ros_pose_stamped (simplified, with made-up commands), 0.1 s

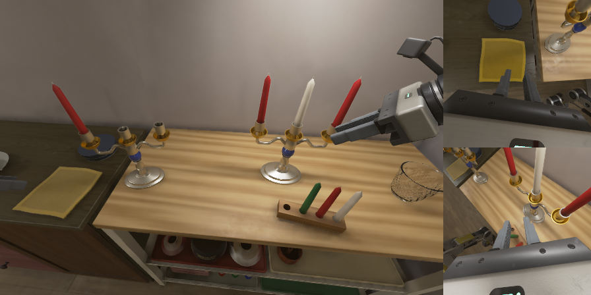R 384 -266 259, 44 49 -75, 72 -69 -3, 27. L 408 444 144, 51 -24 -83, -42 -91 0, 26. Base. Head -5 43. Camera 123 -7 481, 73 -6 -68, -8 -100 0
right_pose: {position: {x: 0.3837, y: -0.2660, z: 0.2589}, orientation: {x: -0.863, y: -0.363, z: -0.317, w: 0.151}}
right_gripper: {position: 0.0274}
left_pose: {position: {x: 0.4082, y: 0.4439, z: 0.1437}, orientation: {x: 0.934, y: -0.204, z: 0.287, w: 0.065}}
left_gripper: {position: 0.0265}
base: {forward: 0.0000, left: 0.0000, turn_left: 0.000}
head: {pan: -0.083, tilt: 0.745}

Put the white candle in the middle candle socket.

right_pose: {position: {x: 0.3604, y: -0.2910, z: 0.2303}, orientation: {x: -0.828, y: -0.431, z: -0.313, w: 0.176}}
left_pose: {position: {x: 0.4015, y: 0.4535, z: 0.1281}, orientation: {x: 0.940, y: -0.173, z: 0.290, w: 0.055}}
base: {forward: 0.0000, left: 0.0001, turn_left: 0.000}
